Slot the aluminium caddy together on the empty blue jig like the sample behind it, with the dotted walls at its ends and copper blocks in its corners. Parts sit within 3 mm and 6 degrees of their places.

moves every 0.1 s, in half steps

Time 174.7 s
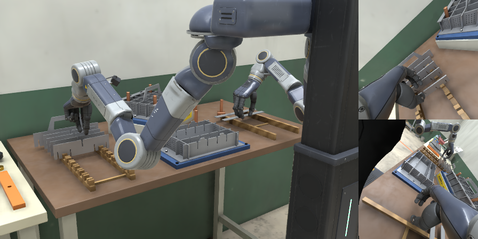C517 R568609612501600500417500444032t515523625i523570625m506570625r490540567l478539560e618592571 L422602544500600500555500417019t515470624i524435626m506436625r490459565l479461559e476592470

L486530496
L497520497499498502500
L501504498
hold
hold
hold
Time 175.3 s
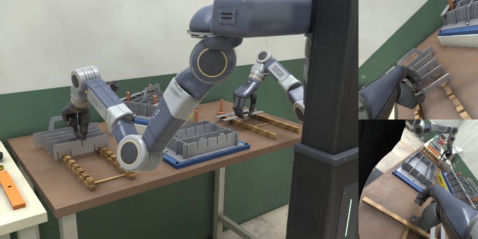C517 R568609612501600500417500444032t515523625i523570625m506570625r490540567l478539560e618592571 L421606544500600500557500418019t515470624i524435626m506436625r490459565l479461559e477593470

hold
hold
L501512498t500495500i500506500m501505500
L501524498
L501530498i500507500m500505500
L498526499t500496500i500507500m500505500
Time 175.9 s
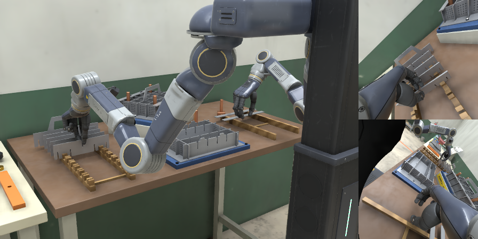C517 R568609612500600500417500444032t515523625i523570625m506570625r490540567l478539560e618592571 L421611544500600500557500418009t515466624i524442626m506441625r490459565l479461559e479594470

L500516500t500496500i500507500m500505500
Lt500496500i499507499m500505500
L501500498t500496500m500506500
Lt500499500i499503499m500501500
Lt501485494i498509496m499506496r500500499l500500499
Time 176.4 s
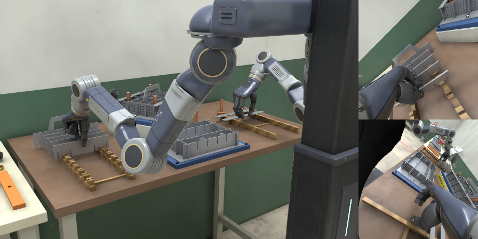C517 R568609612500600500417500444032t515523625i523570625m506570625r490540567l478539560e618592571 L420613544500600500557500418001t515463625i524447626m507447626r490459565l479461559e480595470

Lt504470485i496516493m498512492r500500497l501500497
Lt506461477i494521490m498517489
Lr500500497
Lr500500497l501499497
Lt505464479i493521489
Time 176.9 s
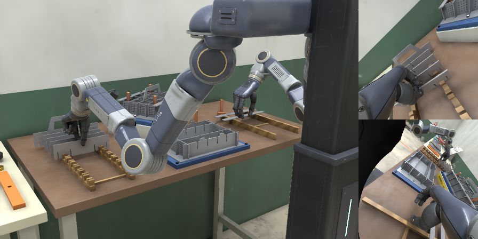C517 R568609612501600500417500444032t515523625i523570625m506570625r490540567l478539560e618592571 L420613544500600500557500418000t516460623i525448626m507448624r490459561l479461555e480595470

Lr500500498l502502503
Ll502502503
Ll502502503
Ll502502503
hold
Ll502502503
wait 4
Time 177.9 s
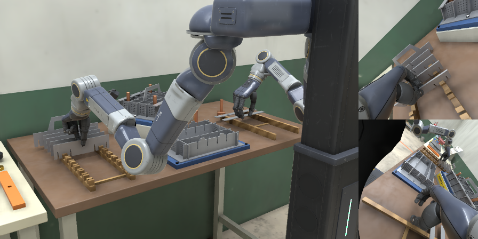C517 R568609612501600500417500444032t515523625i523570625m506570625r490540567l478539560e618592571 L420613544500600500557500418000t515460623i524448626m507448624r490459560l482465561e480595469

L503482497
L506466496500502500500
L518456494500510500500
L534458491500520500500
L549466488500528500500
